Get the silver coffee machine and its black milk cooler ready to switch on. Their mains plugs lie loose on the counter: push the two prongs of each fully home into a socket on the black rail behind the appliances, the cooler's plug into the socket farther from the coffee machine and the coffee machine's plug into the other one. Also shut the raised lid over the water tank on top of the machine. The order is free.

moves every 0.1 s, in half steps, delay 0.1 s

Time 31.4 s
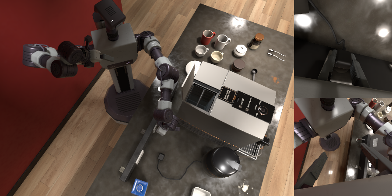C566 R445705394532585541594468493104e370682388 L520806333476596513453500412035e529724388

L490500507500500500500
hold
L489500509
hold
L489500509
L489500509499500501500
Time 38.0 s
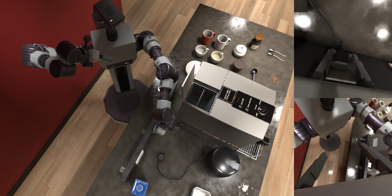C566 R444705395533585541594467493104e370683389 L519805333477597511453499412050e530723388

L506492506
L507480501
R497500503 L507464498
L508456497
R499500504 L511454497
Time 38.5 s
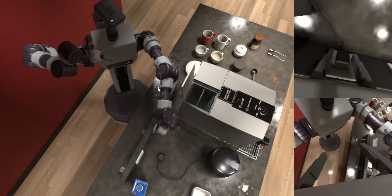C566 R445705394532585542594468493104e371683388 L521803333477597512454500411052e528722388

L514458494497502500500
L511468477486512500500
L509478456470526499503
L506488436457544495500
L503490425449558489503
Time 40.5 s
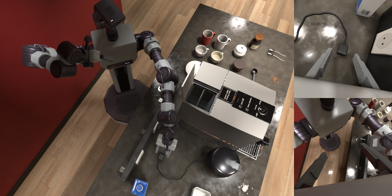C566 R445705394533585541594468493104e370683388 L524801291484589458406499535062e530730386

hold
hold
L503498506
hold
hold
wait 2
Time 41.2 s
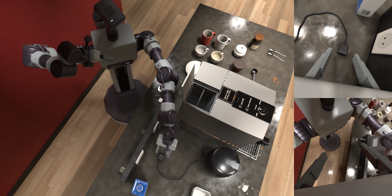C566 R445705394532585542594468493104e370683388 L525801291484589458406499535062e530730387

L497516497500500500495
L493534490500500500492
L490546485
L490542482497500500500
L493536485
L496530490499500499475
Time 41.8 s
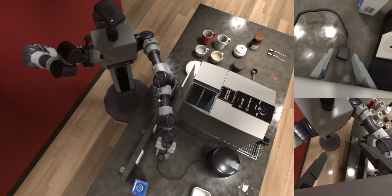C566 R445705394532585542594468493104e370683388 L523808288483589458406499535054e525737383

L497516497
hold
hold
L500498506499498501500
hold
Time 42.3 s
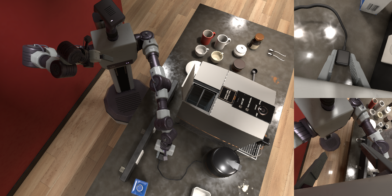C566 R445705394532585541594468493104e370683388 L523812286484589458406500535036e521742382

L502498507500500500493
hold
hold
L499496507
hold
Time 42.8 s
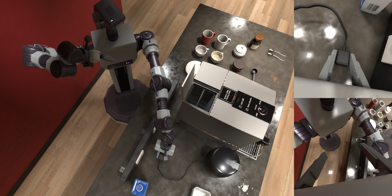C566 R445705394532585542594468493104e370683388 L523812286484589458406500535035e521743382

hold
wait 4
L500496508
hold
hold
hold
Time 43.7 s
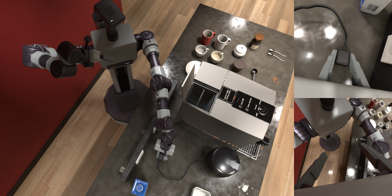C566 R445705394532585542594468493104e370683388 L523812286484589458406500535035e521742382

L499478510497504497500
L497456511496510493500
L495426520494516489500
L491414533497518486500e512432517
L482406547501514484500
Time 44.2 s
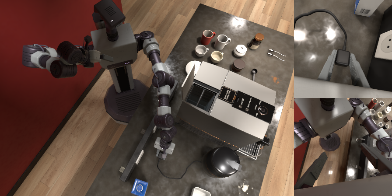C566 R445705394532585542594468493104e370683388 L522803288485589456409506542035e524735384

L475414560505506483500
L470424568510494481500
L469432575511484480500
L466442584511470477500
L465450588507458476500
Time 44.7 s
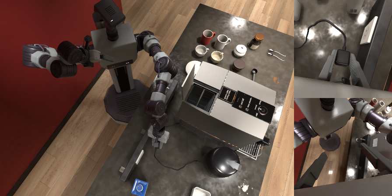C566 R445705394532585542594468493104e370683388 L516784302500592461410517540035e527714391

L466462587501442479500
L469472581493430482500e435462507
L473484571484422488500e424464507
L478490560477420492500e414464508
L487496545472420498500e421480504
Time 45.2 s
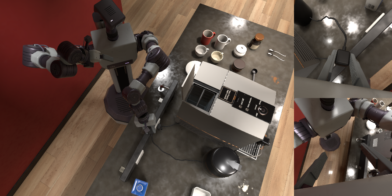C566 R445705394532585542594468493104e370683388 L508777320532588465405531490035e516701395

L489498534465422499500e425490500
L495502526459424502500e436504494
L499504521456428502500e435506495
L500504517458434503500e445512494
L500500514460444503500e449512495
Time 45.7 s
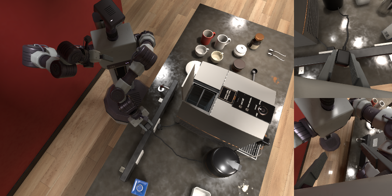C566 R445705394532585542594468493104e371683388 L506777326551579467428519434035e500698396

L500498511467458502500e459510496
L500500508477472500500e469510498
L500498506489486500500
hold
hold
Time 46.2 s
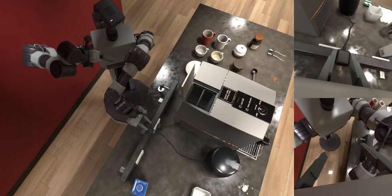C566 R445705394533585542594467493104e371683388 L506778327561572467452500412035e491699396

hold
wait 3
L501498501
L503498500
hold
hold
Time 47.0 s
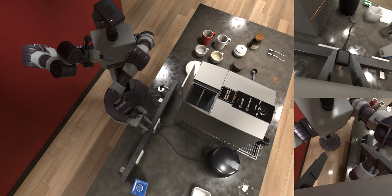C566 R445705394533585542594467493104e371683388 L506778327561572467453500412035e491699396

L501498504
hold
L500504506
L500516508499498499500
L500526511
L500530508
L503526506
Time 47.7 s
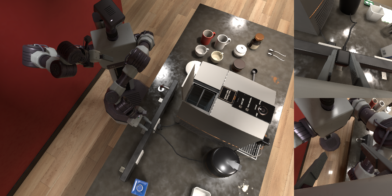C566 R445705394533585541594467493104e371683388 L506781328562572467453500412035e491701395

L503520503
L503514503
L501508504
L501504504499500501515
hold
